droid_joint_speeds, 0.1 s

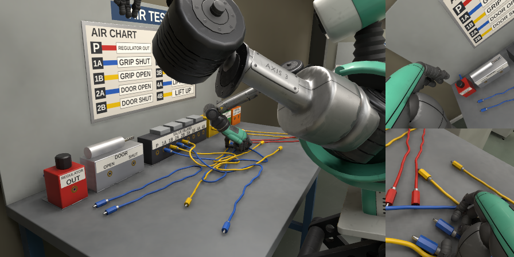R joints 109 33 -124 75 -81 105 26, 509 -321 -1, 14 -35 -93, -95 -32 -1, 18, tips 17 24 106, 17 70 108, 6 43 74, -10 40 66, -22 39 60. L joints 132 46 -61 86 84 -115 37, 469 239 487, 0 0 -100, -100 0 0, 96, tips 15 12 123, 21 -106 124, 4 -106 125, -13 -107 122, -28 -104 102. Torso joints 198. Base. Camera 39 727 404, 54 -80 -27, -83 -56 0

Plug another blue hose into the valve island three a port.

[0.00, 0.00, 0.00, 0.00, 0.00, 0.00, 0.00, 0.85, 0.012, 0.044, 0.005, 0.012, -0.051, 0.000, 0.000, 0.000, 0.000, 0.000, 0.000, 0.000, 0.000, 0.000, 0.000, 0.00, 0.00, 0.00, 0.00, 0.00, 0.00, 0.00, 0.00, 0.000, 0.000, 0.000, 0.000, 0.000, 0.000, 0.000, 0.000, 0.000, 0.000, 0.000, 0.000, 0.000, 0.000, 0.000, 0.000, 0.000, 0.000, 0.00]
